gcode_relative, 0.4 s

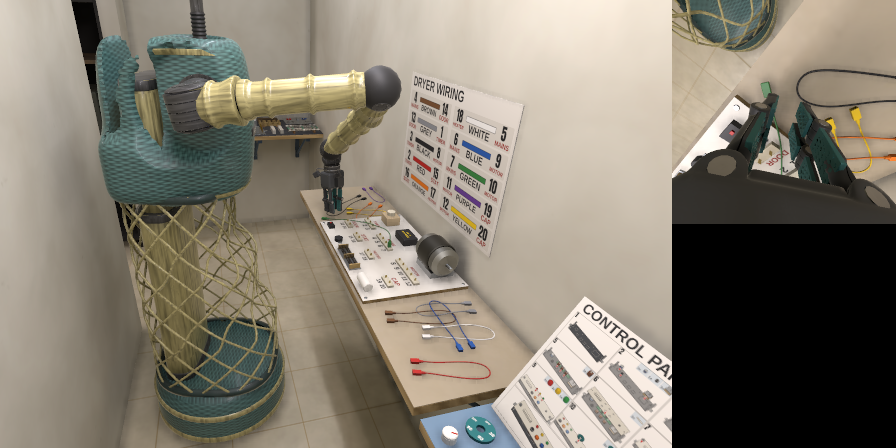R 481 104 904, 6 -6 -100, 74 67 1, 26. Base. Camera 442 -1426 1589, 3 89 -45, 100 -2 3

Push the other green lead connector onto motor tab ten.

G91 G1 X-4.9 Y-4.2 Z1.6 A-2.1 B-1.8 C26.1 S26.3
